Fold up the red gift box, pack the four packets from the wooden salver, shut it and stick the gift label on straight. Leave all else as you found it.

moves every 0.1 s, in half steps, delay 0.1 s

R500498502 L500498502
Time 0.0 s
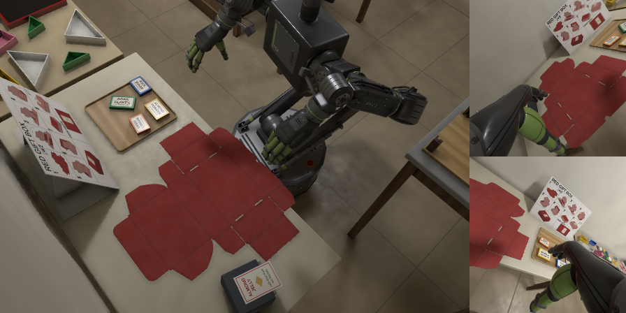C559 R491736482500600500412500453096t515488623i521606624m504606625r487607622l472604602e480713559 L545729397500600501588499547096t515512623i521394624m504394625r487393622l472396602e632714424

R500494502 L500494502
R500486502e501488498 L500486502e500490500
R501476504e500476498 L499474504e502476500
R499464504e500464500 L499462504e501466498
R499454502e502458500 L500452502e500458500
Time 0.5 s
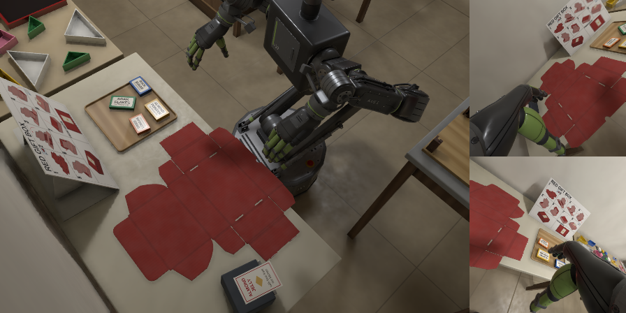C559 R491731482500600500412500453096t515488623i521606624m504606625r487607622l472604602e480708559 L545724397500600501588499547096t515512623i521394624m504394625r487393622l472396602e632709424

R499446502e505452497 L500446502e497452503
R500450502e503454497 L500450502e498456500
R500456502e501458498 L500456502e500460498
R500460502e500460498 L499458502e501462498
R500456502e501456498 L499454502e500458500
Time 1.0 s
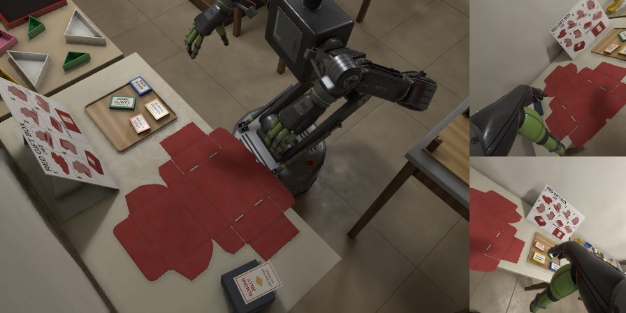C559 R491718482500600500412500453096t515488623i521606624m504606625r487607622l472604602e481696559 L545711397500600501588499547096t515512623i521394624m504394625r487393622l472396602e632696425

R501456504e501458498 L501456504e502460500
R501458504e500458498 L501458504e502462500
R501458504e500458498 L501458504e501462498
R500454502e501456498 L500454502e500458500
R500456502e501458498 L500454502e500458500
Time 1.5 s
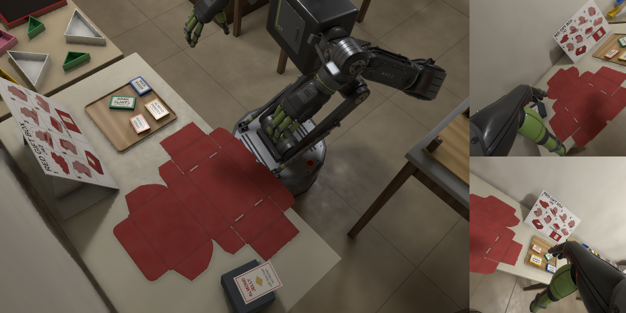C559 R491706482500600500412500453096t515488623i521606624m504606625r487607622l472604602e481684559 L545699397500600501588499547096t515512623i521394624m504394625r487393622l472396602e632685425

R501456504e501458498 L501456504e500460500
R501458504e502458500 L501456504e500462500
R501460504e501460498 L501458504e500462500
R501460504e500462498 L501460504e501464498
R501462504e500462498 L501462504e501466498
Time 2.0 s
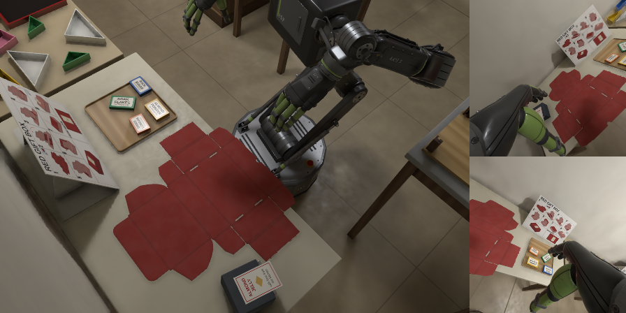C559 R491695482500600500412500453096t515488623i521606624m504606625r487607622l472604602e481673559 L545688397501600501588499547096t515512623i521394624m504394625r487393622l472396602e632674425

R500470502e498466499 L500470502e503470495
R500482502e498478499 L501482504e503482497
R501492504
hold
hold
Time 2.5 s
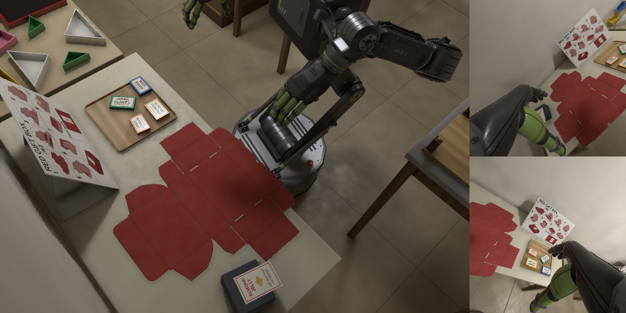C559 R491692482500600500412500453096t515488623i521606624m504606625r487607622l472604602e480668559 L545685397501600501588499547096t515512623i521394624m504394625r487393622l472396602e632669424

L501494504
hold
B500501501
B502507503
B505516507
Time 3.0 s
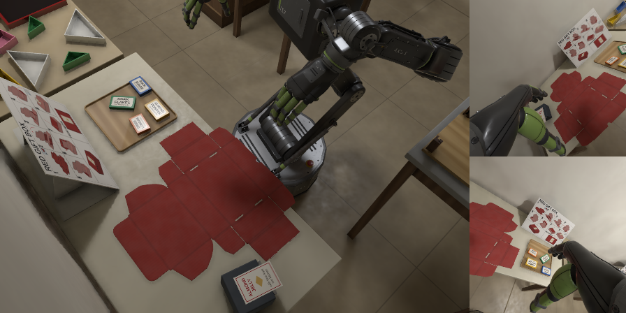C559 R491691481500600500412500452096t515488623i521606624m504606625r487607622l472604602e481668557 L546684397501600501588499548096t515512623i521394624m504394625r487393622l472396602e633669423

B509525511
B511534515
B513541518
B515547520
B516551522
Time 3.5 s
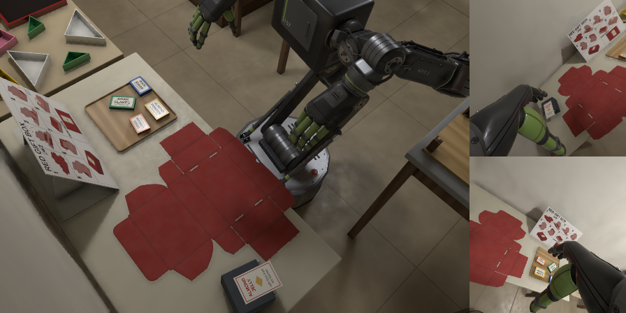C559 R499692455500600500415500447096t515488623i521606624m504606625r487607622l472604602e484668531 L558684374501600501585499553096t515512623i521394624m504394625r487393622l472396602e643669407

B516554524
B516554525
B516554524
B516552522
B515547521
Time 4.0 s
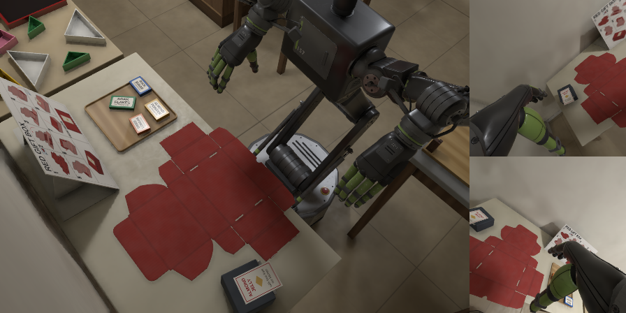C559 R514691418500600500420500440096t515488623i521606624m504606625r487607622l472604602e492668493 L580684343500600501580499560096t515512623i521394624m504394625r487393622l472396602e662669383

B513541519
B511535516
B509527511
B506518508
B503509504
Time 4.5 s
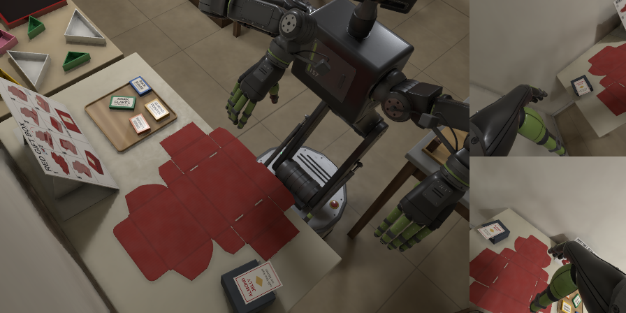C559 R524691396500600500423500436096t515488623i521606624m504606625r487607622l472604602e497668471 L595684325500600501577499564096t515512623i521394624m504394625r487393622l472396602e674669370

hold
hold
hold
hold
hold
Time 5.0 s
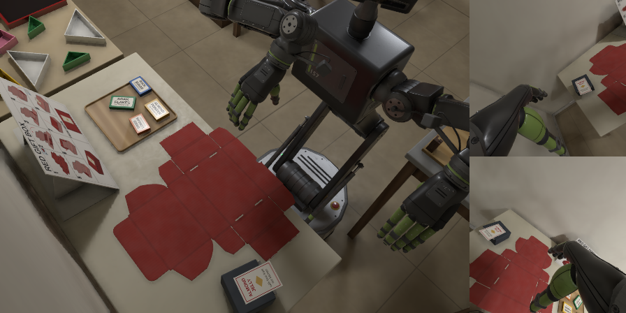C559 R524691397500600500424500436096t515488623i521606624m504606625r487607622l472604602e498668470 L594684326500600501576499564096t515512623i521394624m504394625r487393622l472396602e674669369

hold
hold
hold
R500498506 L500496506
Lm500503500
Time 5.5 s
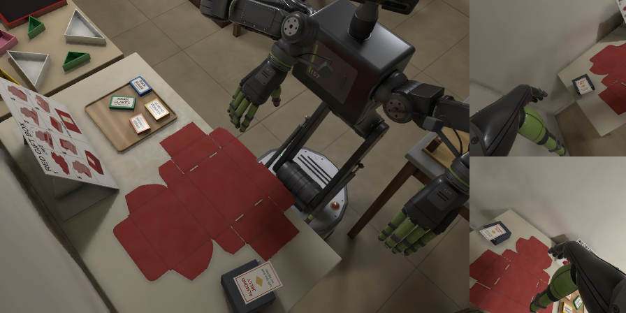C559 R524691396500600500424500436096t515488623i521606624m504606625r487607622l472604602e498668470 L595684325500600501576499564096t515512623i521394624m504394625r487393622l472396602e674669369

Li498500500m500520498r500513502l500503502
Li496500500m500547483r501546492l502524507
Li495500500m502556459r502561468l506556494
Lm502539454r502550450l507561465
Li498500500m502516467r501520456l504538454
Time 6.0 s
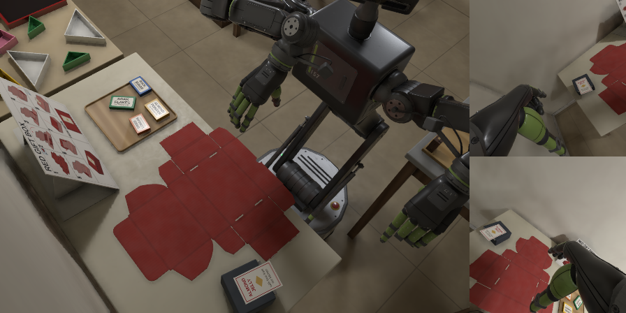C559 R524692396500600500424500436096t515488623i521606624m504606625r487607622l472604602e498668469 L595684325500600501576499564073t515512623i516395624m506454588r489456592l477451596e674669369

Lr501504475l501510464
Ll500499488
Lm500500499l501500498
Rm500497500 Lr500500498l501500498
Ri498500500m500480498r500487501l500497502 Ll501500498
Ri496500500m501453483r500460494l502476507 Lr500500499
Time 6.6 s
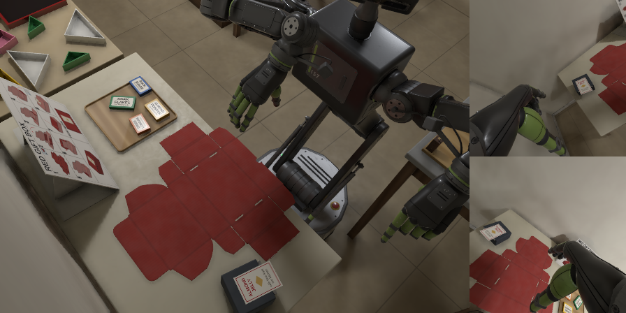C559 R524692396500600500424500436096t515488623i521606624m504604625r487606622l472604602e498668470 L595684325500600501576499564072t515512623i516395624m506457575r490460567l479462561e674669369

Ri495500500m502444459r502439468l506444494 Ll500499499
Rm502460454r503449451l507439465
Ri498500500m501484467r502476453l504462454
Rr501495474l501490464
Rm500500496l500501488
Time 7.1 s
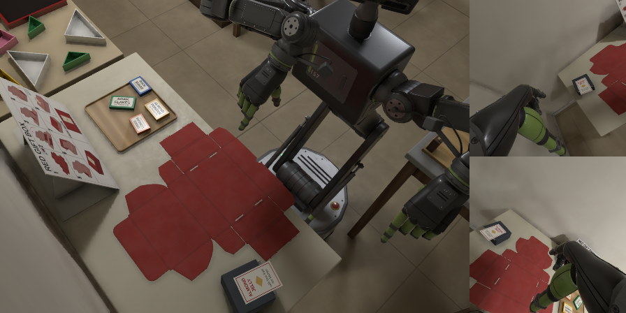C559 R524692396500600500424500436071t515488623i516604624m506543577r490540571l478538569e498668470 L595684325500600501576499564072t515512623i516395624m506457575r490460566l479461560e674669369

Rl501500498
Rr500500499l501500498
R505502503499498496500l501500498
R511506501500498490500
R516512500500496485500l500501499e498504500
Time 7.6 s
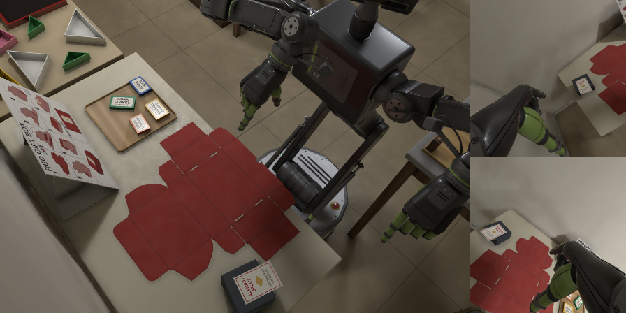C559 R525692396502600500424502435072t515488623i516605624m506544575r490540566l479538561e497669469 L595684325500600501576499564072t515512623i516395624m506457575r490460566l479461560e674669369

R527516499499496480500e497504503
R533518500498496474500e492510502
R541520500498494468500e488514503
R548520502500494459500e488516503
R557520504500496452500e486522503
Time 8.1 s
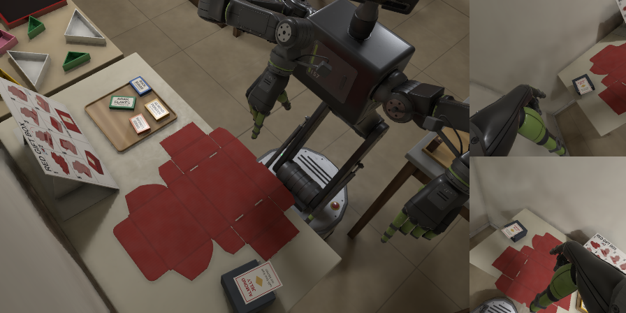C559 R535697395526596500430519431072t515488623i516606624m506544575r490540566l479539560e495672471 L595684325500600501576499564072t515512623i516395624m506457575r490460566l479461560e674669369

R564514507501496448500e485524506
R570504509502498442500e485524506
R573496511504502435500e484526508
R573484513507506428500e482530511
R569470514510510423500e482532511
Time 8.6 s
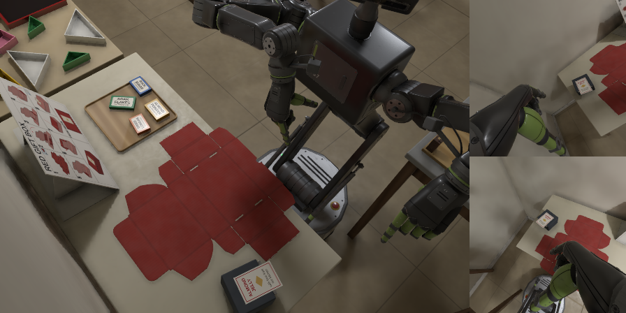C559 R555698396573569502451554432072t515488623i515606624m506544575r490540566l479539560e491678473 L595684325500600501576499564072t515512623i516395624m506457575r490460566l479461560e674669369

R565454513514512416500e481534513
R551438508519516411500e481536513
R536428503525520409500e481538515
R516420496528522406500e482540517
R495416487533526403500e483546515
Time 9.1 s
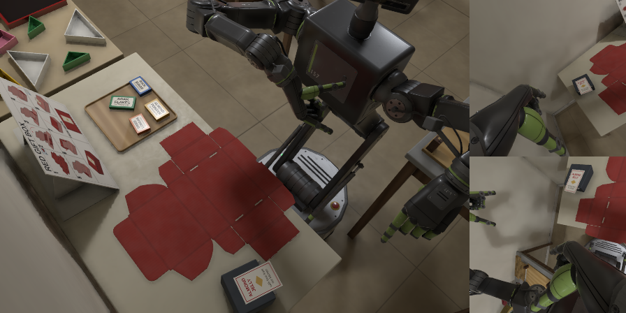C559 R571680397600495493501586449072t515488623i515606624m506544575r490540566l479539560e486688477 L595684325500600501576499564072t515512623i516395624m506457575r490460566l479461560e674669369

R467420477539528401500e484548517
R442428467545528398500e485546520
R418444461549530399500e486548520
R396464456551532401500e487554522
R373484454553534400500e488552528
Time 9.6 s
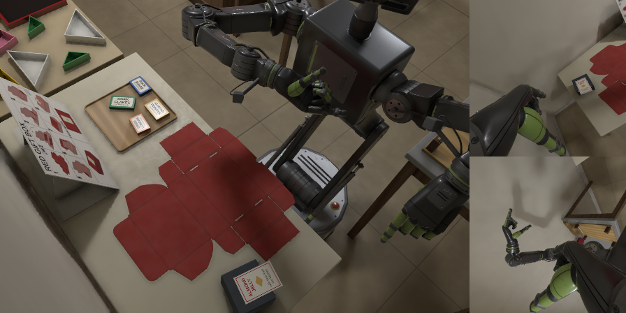C559 R554659386552429452568568473072t515488623i515606624m506544575r490540566l479539560e481700483 L595684325500600501576499564072t515512623i516395624m506457575r490460566l479461560e674669369

R355510458553534400500e489550530
R346534469554534402500
R343554484553536408500
R346574502554536410500e496554542
R353590522552534413500e498552550
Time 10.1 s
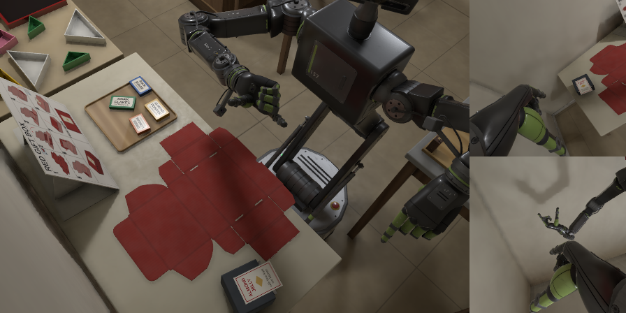C559 R511669376470456416593505464072t515488623i515606624m506544575r490540566l479539560e479714494 L595684325500600501576499564072t515512623i516395624m506457575r490460566l479461560e674669369

R370602541552530419500e500546556
R389606559551528423500e503544555
R411608574550524428500e506540558
R437604586549518432500e508534558
R459596593548512438500e510528555
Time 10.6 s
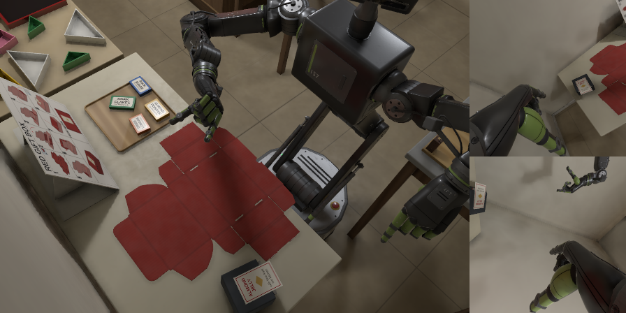C559 R479701390443532425568467434072t515488623i515606624m506544575r490540566l479539560e480725510 L595684325500600501576499564072t515512623i516395624m506457575r490460566l479461560e674670369

R481586598547508443500e511524553
R500574599543504448500e512514555
R513564600540500453500e513510552
R520550598537498458500e514510546
R528538594536494462500e512504540
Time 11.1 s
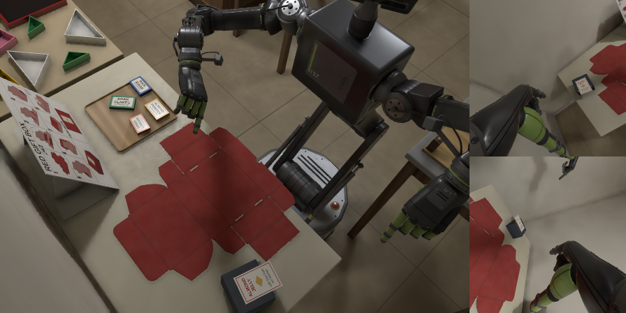C559 R478724418470581450548468418072t515488623i515606624m506544575r490540566l479539560e484730526 L595684325500600501576499564072t515512623i516395624m506457575r490460566l479461560e674669369

R532528587533492467500e511502534
R533518580528492472500e510498532 L500498502
R531514575525490475500e510498531
R527508567522490480500e508498525
R524502556518492483500e507498519
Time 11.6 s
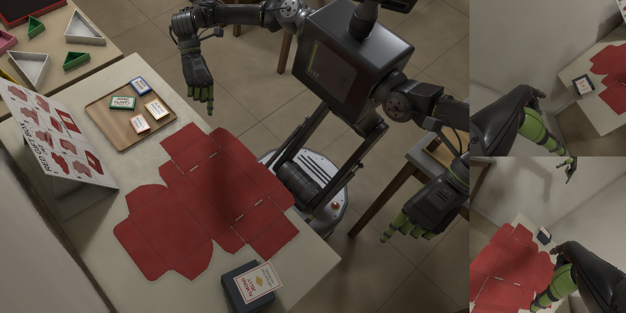C559 R488732441498596473547478415072t515488623i515606624m506544575r490540566l479539560e487730535 L595684325500600501576499564072t515512623i516395624m506457575r490460566l479461560e674669369

R522500546515492486500e506496515
R515500535512494491500e505500511
R511498526509496494500
R508498515
R504498507501498498500
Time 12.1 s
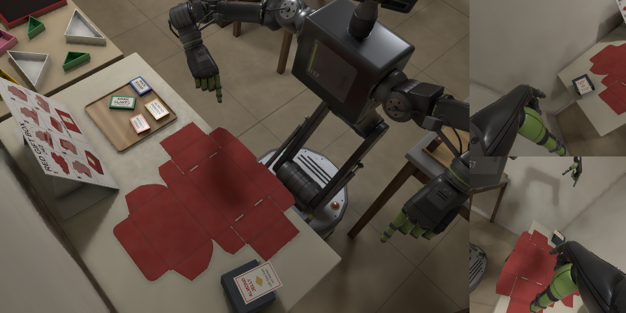C559 R493732451508598485550483415072t515488623i515606624m506544575r490540566l479539560e488729538 L595684325500600501576499564072t515512623i516395624m506457575r490460566l479461560e674669369

hold
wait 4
R500498502
hold
hold
R500510502t500509502i500491502 L491516515500510502500t500491502i500509502
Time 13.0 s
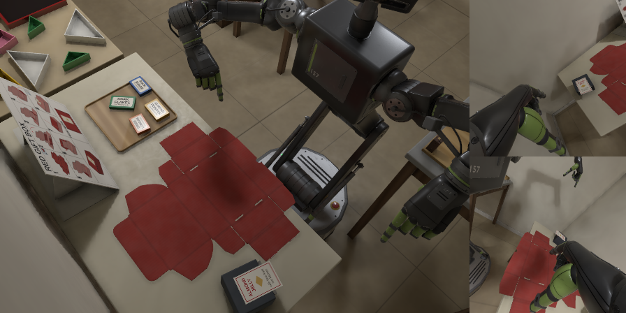C559 R493732452509598485551483416072t515488623i515606624m506544575r490540566l479539560e488729538 L595684325500600501576499564072t515512623i516395624m506457575r490460566l479461560e674669369

R500522502t500512501i500489501 L483538529500520502500t500488501i500511501
R500534502t500512501i500487501 L475556541499528504500t500488501i500513501
R500540502t500509498i500489493 L469566547500534506500t500491498i500511493
R502544501t500510492i500487486 L467572550499536504500t500490492i500513486
R502544501t500512485i500488483 L467572550499536504500t500488485i500512483
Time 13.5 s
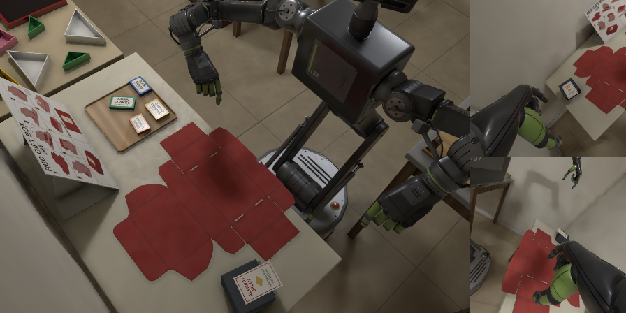C559 R493741452509598485551483416044t515505623i516584619m506544575r490540566l479539560e491732542 L587700336497600501591502542044t515495622i516416619m506457575r490460566l479461560e677683364

R500544502t501511485i501490489 L466572552501536506500t501489485i501510489
R500544502t501511489i501490495 L466572552501536506500t501489489i501510495
R500544502t501512495i501490499 L466572552501536506500t501488495i501510499
R501544504t501508498i501495500 L466572552500536506500t501492498i501505500
R501544504t500503499i500497500 L466572552500538506500t500497499i500503500
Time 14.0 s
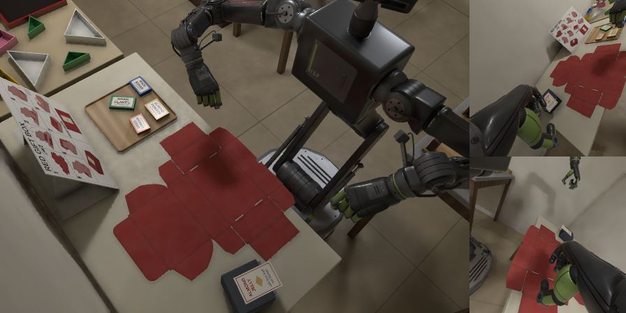C559 R493754452509598485551482416018t517523607i517569608m506544575r490540566l479539560e494735545 L577720349492600503599507509018t517477607i517431608m506457575r490460566l479461560e676696360

R500544502 L465572550499538504500i500501500
R500542502 L467572550499536504500
R500544502t500503500i500499500 L465572550501536506500t500499500
R500544502t500502500i500496499m500500499r500500499l500500499 L465572550501536506500t500498500i500504499m500500499r500500499l500500499
R500544500t501502500i500499500m500500499r500501500 L465572548500536506500t501497500i500501500r500500501
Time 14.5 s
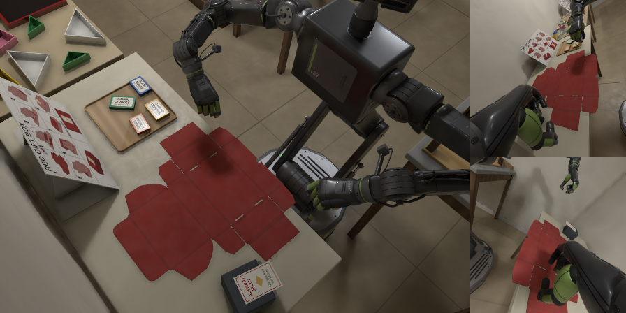C559 R493767452509598485551482416015t517525606i517567608m506544574r490540566l479539560e497739547 L568740363490599506596512474016t517476606i517433608m506457574r490460566l479461560e670688357

R500544500500502502500t501502499i501496499r500500499 L465572550500536506500t501497499i501504499r500500499
R502544501t501501500i500501500m500500501r500500501l501500500 L465572550500536506500t501499500i500499500m500500501r500500501
R502544501500500500500 L465578548500536506500l501500500
R500542502 L468586545500534506500
R500542502 L475594533500524506500
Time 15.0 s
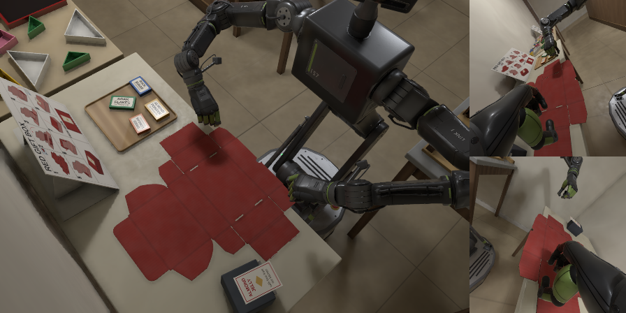C559 R493779452509598485550483415014t518527606i517567607m506543574r490540566l479539559e500743547 L559762376488599510581515444014t518474606i517433607m506457575r490460566l479461559e650687349

R502542501 L485596522501516504500
R502534501 L493582514500510502500
R502526501 L498566507
R502524501 L502552500e448482497
R502518501 L503530497e463486499
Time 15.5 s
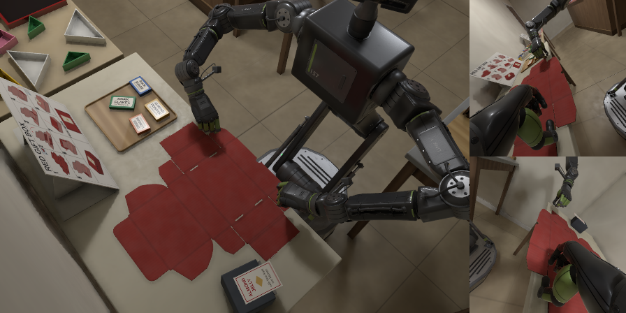C559 R493789452509598485550483415014t518527606i517567607m506543575r490540566l479539559e502746547 L556783380487599511576517437014t518474606i517433607m506457575r490460566l479461559e635692345

R500508502
hold
hold
hold
L500498502
hold
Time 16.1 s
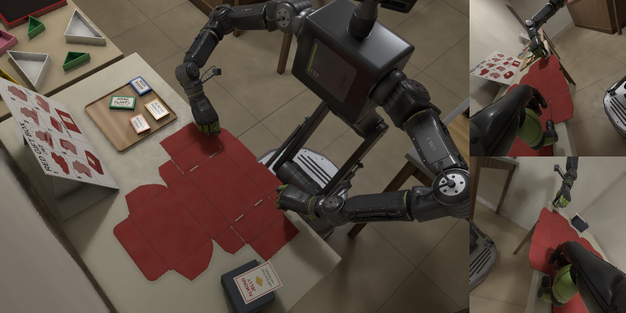C559 R493790452509598485550483415014t518527606i517567607m506543575r490540566l479539559e502747547 L556784379487599511576517437014t518474606i517433607m506457575r490460566l479461559e633691345

L502498500
L506494492498498500500
L513490484
L517484477498496500500
L523482467496494501500
L530478464496494501500e550494510
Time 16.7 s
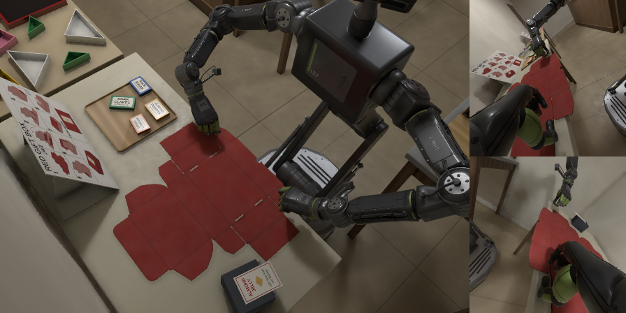C559 R493790452509598485550483415014t518527606i517567607m506543575r490540566l479539559e502747547 L559782375486599509578517439014t518474606i517433607m506457575r490460566l479461559e639689346

L535476460498494499500e557496513
L541476459498492499500e562498515
L543476458498490500500e566502518
L547478464498490500500e567508522
L546482470500492500500e568520524
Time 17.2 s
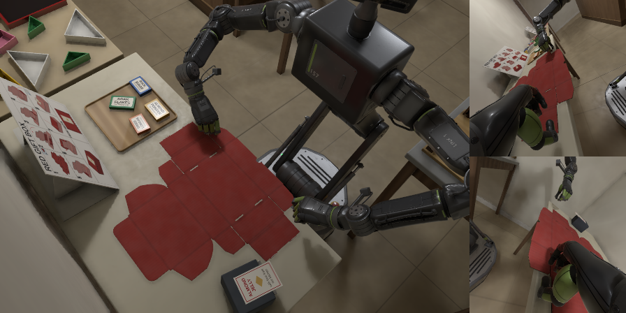C559 R493790452509598485550483415014t518527606i517567607m506543575r490540566l479539559e502747547 L569776364485599506582516445014t518474606i517433607m506457575r490460566l479461559e657690351

L544486479502492500500e568534526
L542492485504492499500e565546527
L533498494506494499500e556552525
L525504502506494500500
L515508511506496500500e534570522
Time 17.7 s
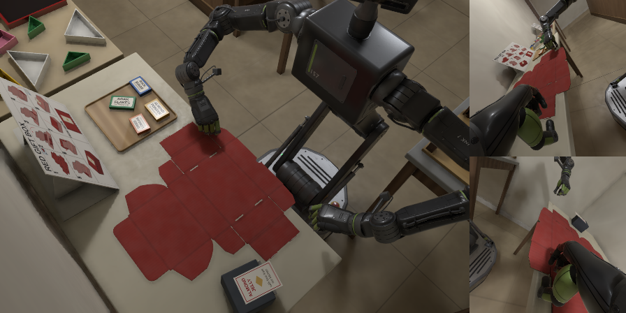C559 R493790452509598485550483415014t518527606i517567607m506543575r490540566l479539559e502747547 L579774360484598508586518451014t518474606i517433607m506457575r490460566l479461559e674704358

L502510518506500500500
L491512523506502499500
L480512528506504500500
L471510532504506501500e484586508
L463508532502508500500
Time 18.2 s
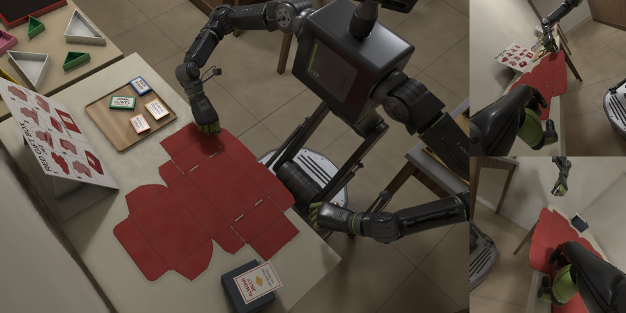C559 R493790452509599485550483415014t518527606i517567607m506543575r490540566l479539559e502747547 L577778366484598514585521451014t518474606i517433607m506457575r490460566l479461559e675725361

L456506532500510500500
L454502532498510500500
R500498500 L456498530498510499500
L457494527498508499500
L461492524496508501500
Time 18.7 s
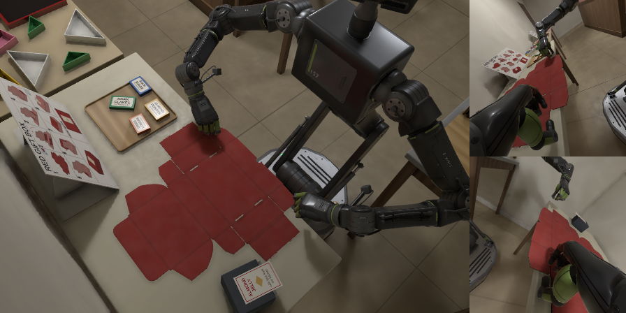C559 R493790452509599485550483415014t518527606i517567607m506543575r490540566l479539559e502747547 L565779374486598515580520443014t518474606i517433607m506457575r490460566l479461559e662741360

L465492523494508501500
L470492520494506500500
L477492514496504501500
L486494510498502500500
L493496506
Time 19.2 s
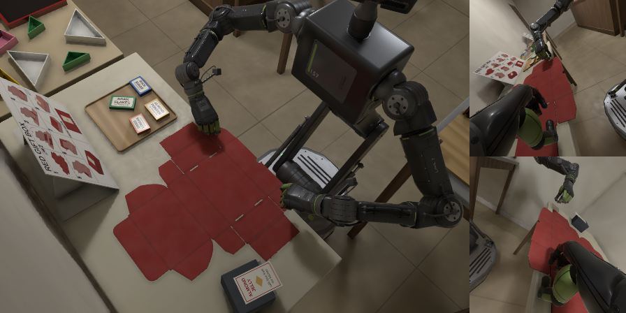C559 R493790452509599485550483415014t518527606i517567607m506543575r490540566l479539559e502747547 L557777379486598512577518438014t518474606i517433607m506457575r490460566l479461559e653746359

hold
hold
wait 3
L504496501
hold
hold
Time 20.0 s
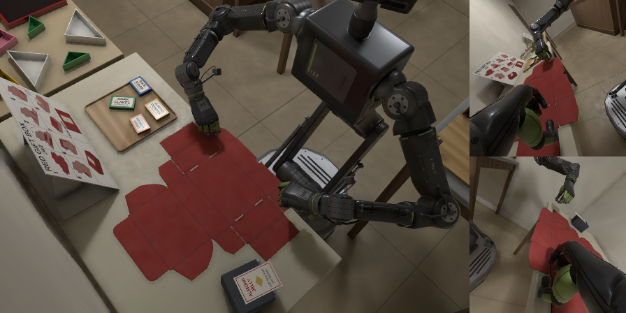C559 R493790452509598485550483415014t518527606i517567607m506543575r490540566l479539559e502747547 L556777379487598511577517438014t518474606i517433607m506457575r490460566l479461559e653746359

L500502502
L500516500498502500500
L502532500
L502550501
L500560502
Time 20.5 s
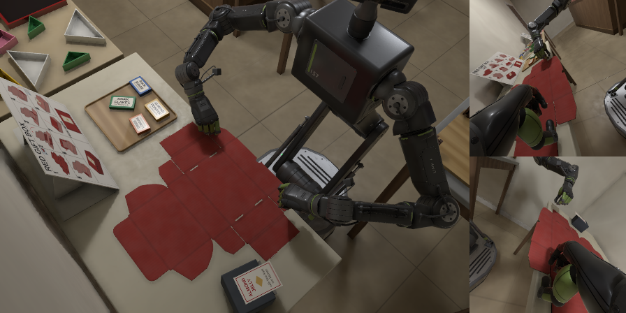C559 R493790452509598485550483415014t518527606i517567607m506543575r490540566l479539559e502747547 L556782379486599511576517437014t518474606i517433607m506457575r490460566l479461559e654748360

L500550500
L502534500
L502516501
hold
hold
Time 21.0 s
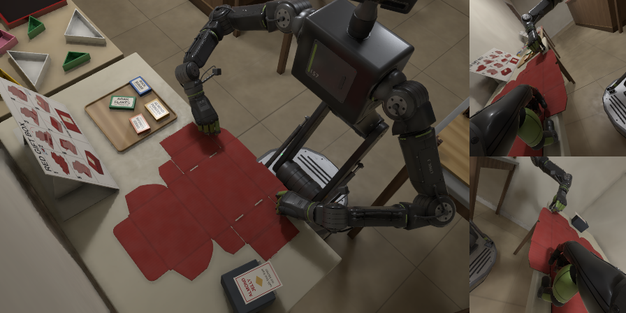C559 R493790452509598485550483415014t518527606i517567607m506543575r490540566l479539559e502747547 L556792379486598511576517437014t518474606i517433607m506457575r490460566l479461559e654751363

R502500501
R500510498 L504502501
R497520495 L505506503
R499518496 L504508501
R502512500 L502508501
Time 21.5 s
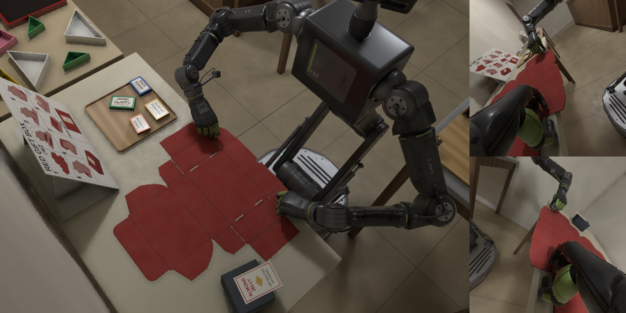C559 R493793451509598485550483415014t518527606i517567607m506543575r490540566l479539559e503749545 L557793379486598511576517437014t518474606i517433607m506457575r490460566l479461559e654751363

R502508501 L500506502
R502504501 L500504502
Rt500499501 Lt500500501
R500502500 L500502502
Rt500498502
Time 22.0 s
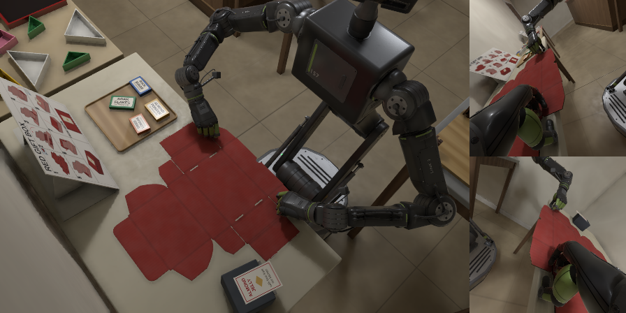C559 R493793451509599485550483415014t518527606i517567607m506543575r490540566l479539559e503749545 L557793379486599510576517437013t517473606i517433607m506457575r490460566l479461559e654751363

Lt500501501
Rt499498502
hold
Lt500501502
R504500499 L499500502
R507498494 L496498507
R506498492 L494498510
R508498492 L494498510
R511498493 L494500508
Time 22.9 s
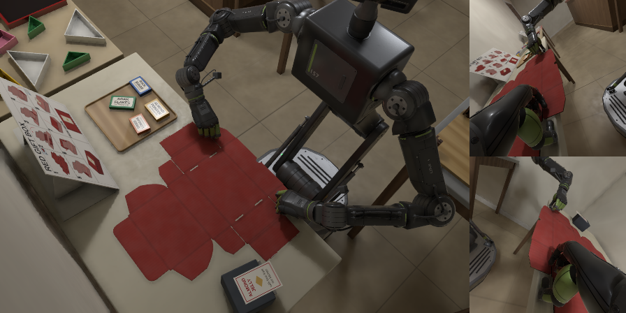C559 R493793450509599485550483415015t517525607i517567607m506543575r490540566l479539559e503749545 L556793380487599511576517437014t517474607i517433607m506457575r490460566l479461559e653752363

R510498491 L494500510
R508498492 L494500510
R508500492t501500499 L492500510t500500499
R508500492t501501499 L492500510
R500498502 L502498500
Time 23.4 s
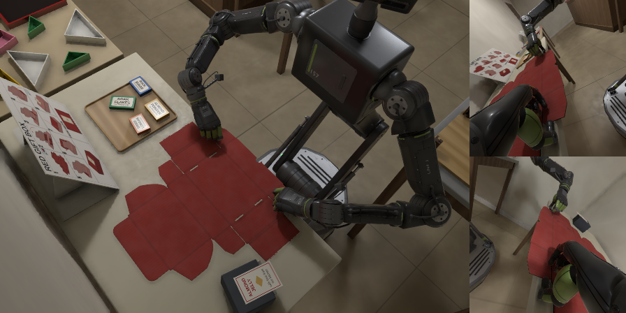C559 R495793448508599485550483415016t517524607i517567607m506543575r490540566l479539559e502750543 L554793382487599510576517437016t517475608i517433607m506457575r490460566l479461559e652753363

L504500499
R500500502t501503498 Lt500498499
Rt500501499
hold
Rt500501500
R504498499 L500498502
